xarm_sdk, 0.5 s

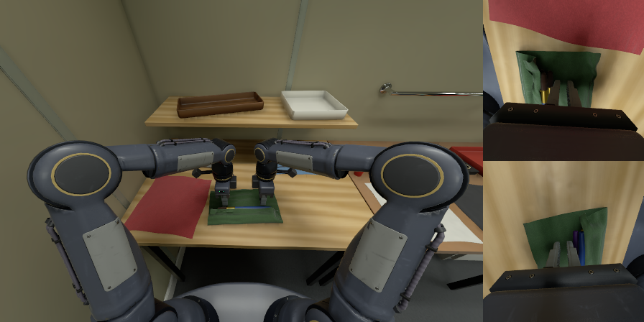R 416 -83 20, -12 0 -99, -99 0 12, 13. L 415 62 20, -11 0 -99, 99 0 -11, 13. Base. Head 0 42. Camera 56 0 550, 74 0 -67, 0 -100 0
right.set_servo_cartesian([415.5, -82.5, 20.5, 173.0, 0.2, -89.9])
right.set_gripper_position(102)
left.set_servo_cartesian([415.2, 62.4, 19.7, -173.5, -0.1, 90.0])
left.set_gripper_position(104)
base.move(0.0, 0.0, 0.0)
head.move(-0.1, 42.1)

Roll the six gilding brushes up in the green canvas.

right.set_servo_cartesian([433.2, -82.5, 22.6, 179.0, 0.2, -89.9])
left.set_servo_cartesian([433.8, 62.0, 23.2, -178.8, -0.1, 89.9])
base.move(0.2, 0.2, 0.0)
head.move(-0.1, 42.2)
